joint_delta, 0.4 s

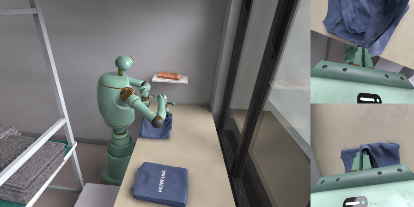R joints 48 63 -50 136 85 -104 -57, 420 -252 993, 43 7 -90, -41 -87 -27, 6. L joints 78 -15 -85 107 119 -136 -34, 251 -132 1009, 13 -2 -99, -38 -93 -3, 6. Torso joints 361. Base. Camera -289 -1525 1877, 36 81 -47, 91 -40 1

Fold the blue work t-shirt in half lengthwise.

R507476488490495481515502 L493521498519487503501501 B500500500
